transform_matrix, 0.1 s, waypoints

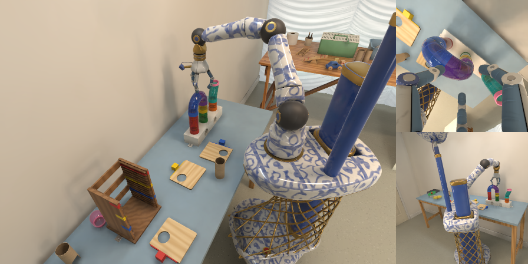R 345 -418 288, 3 5 -100, -48 -87 -6, 73, tips 0 -45 145, 39 22 146, -38 22 146. Base. Camera 478 652 903, -7 -76 -65, -99 14 -5
matrix: 0.874 -0.484 0.034 0.345 -0.485 -0.873 0.046 -0.418 0.007 -0.056 -0.998 0.288; gripper: 0.073; thumb: 0.000 -0.045 0.145; index: 0.039 0.022 0.146; middle: -0.038 0.022 0.146
base: 0.000 0.000 0.000

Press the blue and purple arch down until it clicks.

matrix: 0.874 -0.485 0.026 0.345 -0.486 -0.873 0.044 -0.418 0.001 -0.050 -0.999 0.272; thumb: 0.000 -0.044 0.147; index: 0.039 0.023 0.147
base: 0.000 0.000 0.001
